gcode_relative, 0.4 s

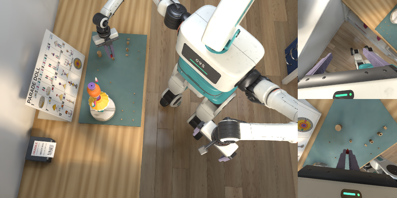R 293 -462 102, 7 21 -97, -96 28 0, 13. L 357 258 404, 0 0 -100, 0 -100 0, 128. Base. Camera 663 206 1436, -24 -23 -94, -73 69 2

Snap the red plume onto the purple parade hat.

T1 G91 G1 X55.6 Y43.8 Z82.2 A0.0 B0.0 C0.0 S0.0
